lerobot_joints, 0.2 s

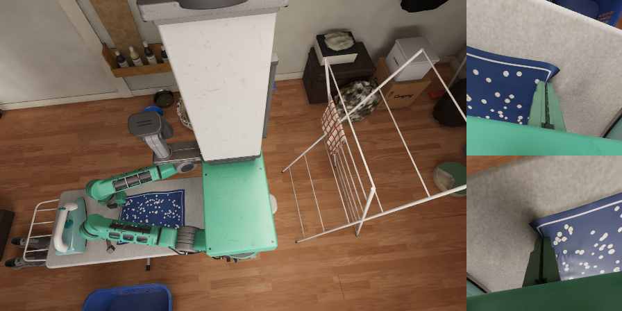R joints -18 28 32 42 46 -128 -28, 579 -42 875, 0 1 -100, -100 -3 0, 2. L joints -12 25 25 57 51 -136 -26, 576 114 875, 1 0 -100, 100 3 1, 2. Torso joints 602. Base. Camera -1 361 2108, 0 -45 -89, -99 10 -4
{"right_j1.pos": -18.4, "right_j2.pos": 27.5, "right_j3.pos": 32.5, "right_j4.pos": 42.4, "right_j5.pos": 46.0, "right_j6.pos": -127.8, "right_j7.pos": -27.6, "right_grip.pos": 2, "left_j1.pos": -12.0, "left_j2.pos": 24.8, "left_j3.pos": 25.3, "left_j4.pos": 56.8, "left_j5.pos": 50.8, "left_j6.pos": -135.7, "left_j7.pos": -25.5, "left_grip.pos": 2, "t1.pos": 602.3, "forward.pos": 0.0, "left.pos": 0.0, "turn_left.pos": 0.0}

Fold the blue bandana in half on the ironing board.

{"right_j1.pos": -19.1, "right_j2.pos": 21.5, "right_j3.pos": 37.6, "right_j4.pos": 47.2, "right_j5.pos": 47.0, "right_j6.pos": -131.0, "right_j7.pos": -25.0, "right_grip.pos": 0, "left_j1.pos": -12.4, "left_j2.pos": 19.7, "left_j3.pos": 29.4, "left_j4.pos": 61.6, "left_j5.pos": 52.7, "left_j6.pos": -138.9, "left_j7.pos": -23.0, "left_grip.pos": 0, "t1.pos": 602.0, "forward.pos": 0.2, "left.pos": -0.1, "turn_left.pos": 0.0}
